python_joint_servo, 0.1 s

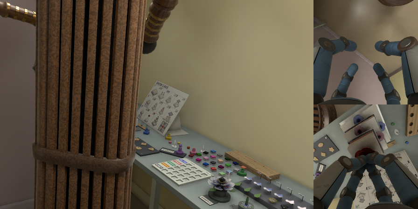R joints -27 42 -6 58 4 -101 61, 728 128 336, 0 -1 -100, 88 -48 0, 0, tips 0 -7 179, 11 0 179, 1 8 179, -10 1 180. L joints 97 73 -124 132 54 -78 89, 371 414 345, 0 0 -100, -71 -71 0, 60, tips 0 40 179, 40 0 179, 0 -40 179, -39 0 179. Torso joints 730. Base. Camera -1219 -431 709, 95 15 -25, 18 -98 10
right.servo_j([-0.464, 0.739, -0.107, 1.020, 0.070, -1.761, 1.060])
right.gripper.move(0.000)
right.move_thumb(0.000, -0.007, 0.179)
right.move_index(0.011, 0.000, 0.179)
right.move_middle(0.001, 0.008, 0.179)
right.move_ring(-0.010, 0.001, 0.180)
left.servo_j([1.701, 1.282, -2.169, 2.310, 0.944, -1.361, 1.549])
left.gripper.move(0.060)
left.move_thumb(0.000, 0.040, 0.179)
left.move_index(0.040, 0.000, 0.179)
left.move_middle(0.000, -0.040, 0.179)
left.move_ring(-0.039, 0.000, 0.179)
torso.move(0.730)
base.move(0.000, 0.000, 0.000)

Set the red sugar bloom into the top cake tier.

right.servo_j([-0.454, 0.720, -0.134, 1.120, 0.092, -1.832, 1.082])
right.move_thumb(0.000, 0.021, 0.160)
right.move_index(-0.026, 0.000, 0.150)
right.move_middle(0.000, -0.031, 0.149)
right.move_ring(0.031, 0.000, 0.148)
left.servo_j([1.706, 1.285, -2.168, 2.319, 0.943, -1.363, 1.552])
left.gripper.move(0.061)
left.move_index(0.039, 0.000, 0.179)
left.move_ring(-0.040, 0.000, 0.179)
torso.move(0.729)
